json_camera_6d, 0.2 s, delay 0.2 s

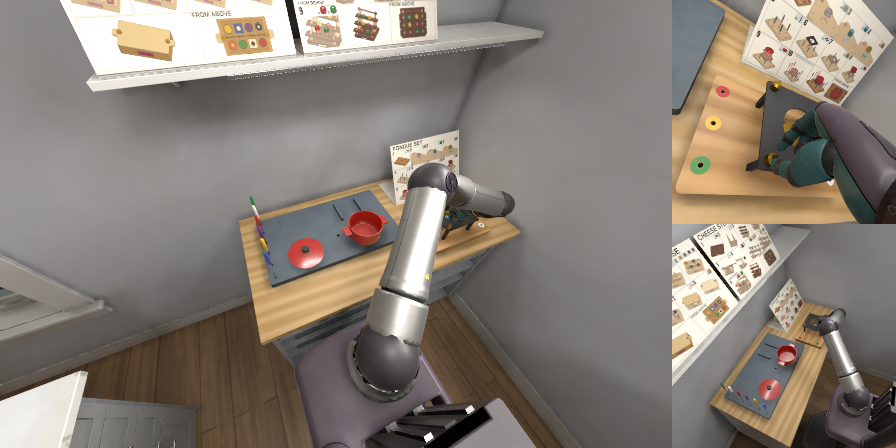R 477 -10 917, 0 65 76, -6 -76 65, 3, tips 15 35 125, 16 61 126, 6 43 77, -10 40 66, -21 39 60. Base. Camera 832, 0 -65 -76
{"arm": {"position": [0.477, -0.010, 0.917], "rotation": [-0.998, 0.043, -0.044, -0.062, -0.755, 0.652], "gripper": 0.003, "thumb": [0.015, 0.035, 0.125], "index": [0.016, 0.061, 0.126], "middle": [0.006, 0.043, 0.077], "ring": [-0.010, 0.040, 0.066], "little": [-0.021, 0.039, 0.060]}, "base": [0.000, 0.000, 0.000]}

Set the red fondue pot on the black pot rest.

{"arm": {"position": [0.477, -0.009, 0.917], "rotation": [-0.998, 0.044, -0.043, -0.061, -0.756, 0.651], "gripper": 0.096, "thumb": [0.015, -0.012, 0.123], "index": [0.023, 0.106, 0.125], "middle": [0.006, 0.100, 0.126], "ring": [-0.010, 0.040, 0.067], "little": [-0.021, 0.039, 0.059]}, "base": [0.000, 0.000, 0.000]}
